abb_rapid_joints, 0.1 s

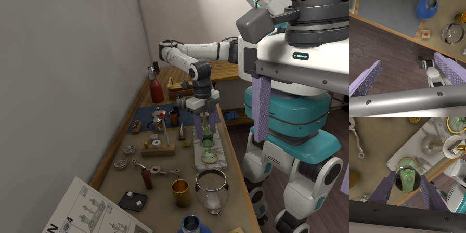R joints 101 35 -98 125 -84 84 -10, 338 -105 966, 0 0 -100, -99 -15 0, 59. L joints -32 136 49 81 126 -101 26, 455 333 1208, 0 0 -100, 0 -100 0, 128. Torso joints 384. Base. Camera 701 478 1430, -34 -82 -47, -88 45 -16
T_ROB_R: MoveAbsJ [100.6,35.2,-97.6,124.8,-83.8,83.8,-9.9], vmax, fine, tool0;
T_ROB_R: g_MoveTo 59.1;
T_ROB_L: MoveAbsJ [-32.2,135.7,49.2,81.3,126.5,-100.8,26.1], vmax, fine, tool0;
T_ROB_L: g_MoveTo 128.0;
Set_torso [384.2];
Set_base [0.0,0.0,0.0];

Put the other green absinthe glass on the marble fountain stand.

T_ROB_R: MoveAbsJ [99.0,34.7,-98.8,125.0,-86.2,82.6,-9.0], vmax, fine, tool0;
T_ROB_R: g_MoveTo 54.3;
T_ROB_L: MoveAbsJ [-32.2,135.7,49.2,81.4,126.5,-100.8,26.1], vmax, fine, tool0;
